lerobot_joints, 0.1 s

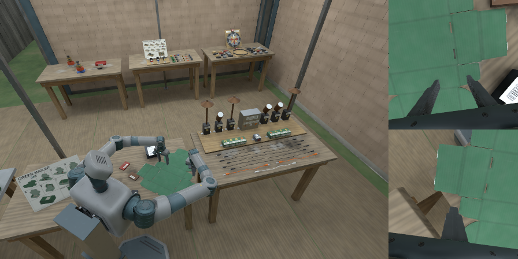R joints 71 31 -83 80 74 -84 49, 684 -203 72, 0 0 -100, 0 100 0, 0. L joints 74 21 -89 76 77 -81 56, 685 104 71, 0 0 -100, 0 100 0, 72. Torso joints 784. Base. Camera -248 -691 1474, 68 35 -65, 45 -89 -1
{"right_j1.pos": 71.0, "right_j2.pos": 31.0, "right_j3.pos": -83.3, "right_j4.pos": 79.8, "right_j5.pos": 74.4, "right_j6.pos": -83.8, "right_j7.pos": 48.8, "right_grip.pos": 0, "left_j1.pos": 74.5, "left_j2.pos": 21.0, "left_j3.pos": -89.4, "left_j4.pos": 76.0, "left_j5.pos": 76.9, "left_j6.pos": -81.5, "left_j7.pos": 55.9, "left_grip.pos": 56, "t1.pos": 783.8, "forward.pos": 0.0, "left.pos": 0.0, "turn_left.pos": 0.0}

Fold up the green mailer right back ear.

{"right_j1.pos": 70.2, "right_j2.pos": 30.5, "right_j3.pos": -83.6, "right_j4.pos": 78.6, "right_j5.pos": 73.8, "right_j6.pos": -82.8, "right_j7.pos": 48.3, "right_grip.pos": 0, "left_j1.pos": 74.2, "left_j2.pos": 20.8, "left_j3.pos": -90.8, "left_j4.pos": 75.2, "left_j5.pos": 77.1, "left_j6.pos": -79.9, "left_j7.pos": 55.6, "left_grip.pos": 25, "t1.pos": 783.7, "forward.pos": 0.1, "left.pos": 0.1, "turn_left.pos": 0.0}
